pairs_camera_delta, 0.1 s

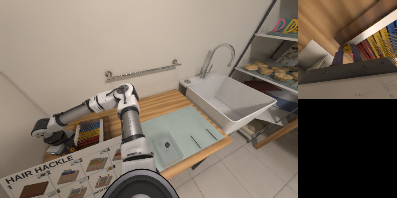R -434 288 562, -1 75 67, 6 -66 74, 26. Base. Camera 1416, 0 -75 -66

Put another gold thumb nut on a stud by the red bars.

position x=+1 y=+1 z=+0 rotation rx=-0.5 ry=+22.9 rz=+20.2 grip=-26 | base forward=+0 left=+0 turn_left=+0.0
